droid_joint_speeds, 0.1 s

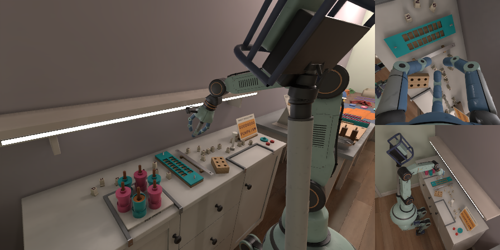R joints -16 -12 108 -3 48 65, 441 118 203, 39 13 -91, 63 -76 16, 28, tips 0 -23 146, 19 11 145, -19 11 146. Torso joints 88. Base. Camera -152 686 573, 70 -61 -38, -64 -77 5

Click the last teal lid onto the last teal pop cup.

[0.68, 0.01, -0.07, 0.38, 0.36, -0.75, 0.81, 0.000, 0.019, -0.004, -0.019, -0.005, -0.005, 0.000, 0.000, 0.000, 0.000, 0.000, 0.000, 0.00]
